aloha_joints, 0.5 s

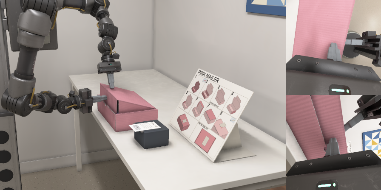R joints -19 0 -55 89 43 19 -94, 358 15 890, 98 20 0, 0 0 100, 0. L joints 85 21 -120 114 -36 -16 -96, 408 43 937, 1 -42 -91, -100 -3 0, 0. Torso joints 868. Base. Camera -32 -1623 1412, 33 90 -29, 94 -34 1
[1.478, 0.368, -2.093, 1.996, -0.630, -0.283, -1.672, 0.00, -0.326, -0.008, -0.955, 1.559, 0.748, 0.325, -1.637, 0.00, 0.868, 0.000, 0.000, 0.000]

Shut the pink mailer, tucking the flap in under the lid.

[1.467, 0.369, -2.097, 1.992, -0.625, -0.287, -1.681, 0.00, -0.333, -0.008, -0.959, 1.559, 0.751, 0.333, -1.639, 0.00, 0.868, 0.000, 0.000, 0.000]
